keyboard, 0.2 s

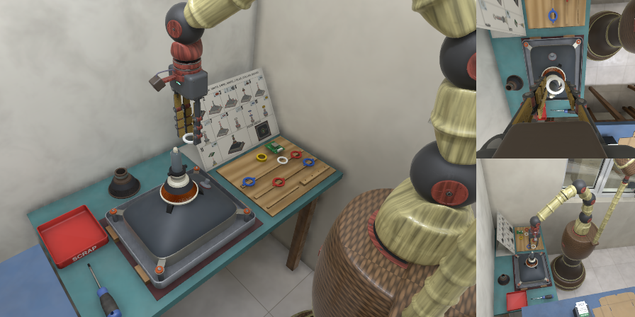R -100 497 707, 0 100 1, 67 1 -74, 41. Base. Camera 834, 3 63 77, 100 -5 0

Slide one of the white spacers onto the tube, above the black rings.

> a26 s14 x8
